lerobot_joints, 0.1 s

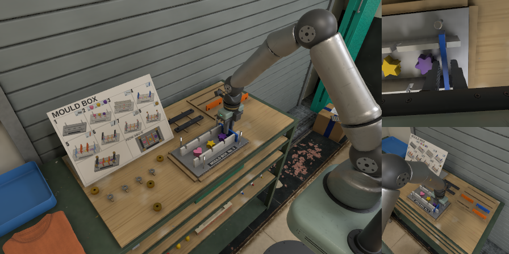R joints -4 37 -1 108 2 35 2, 537 32 69, 1 1 -100, 1 -100 0, 18. Torso joints 534. Camera -15 710 807, 59 -49 -64, -65 -76 0
{"j1.pos": -4.3, "j2.pos": 36.8, "j3.pos": -1.0, "j4.pos": 108.1, "j5.pos": 1.5, "j6.pos": 34.6, "j7.pos": 1.9, "grip.pos": 16, "t1.pos": 533.8}

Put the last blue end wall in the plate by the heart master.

{"j1.pos": -4.3, "j2.pos": 36.3, "j3.pos": -1.0, "j4.pos": 108.2, "j5.pos": 1.5, "j6.pos": 35.1, "j7.pos": 1.9, "grip.pos": 16, "t1.pos": 533.9}
